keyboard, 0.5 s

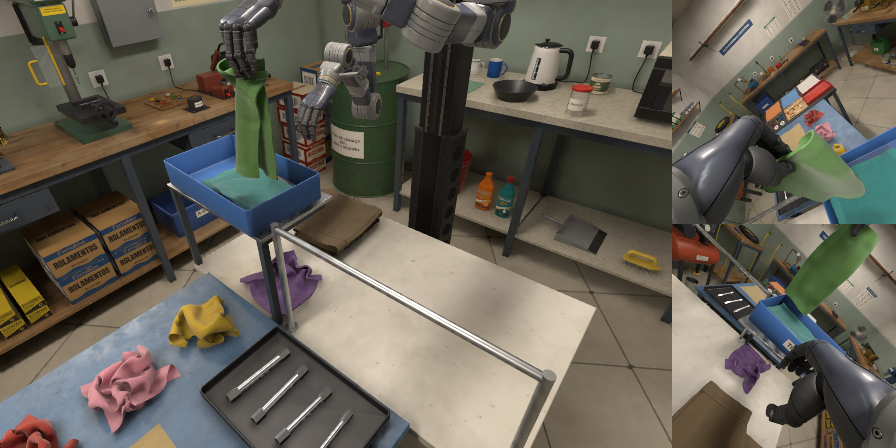R -71 463 1096, -10 98 -15, -51 -18 -84, 60, tips 15 9 124, 21 84 126, 4 84 125, -12 85 122, -27 87 109. L -196 206 816, -11 99 -13, 65 17 74, 1, tips 16 -36 125, 21 -52 126, 2 -51 127, -13 -47 122, -28 -49 110. Base. Camera 845, -3 58 81, 100 5 0

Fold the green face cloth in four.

L> a35 f34 s31 x1
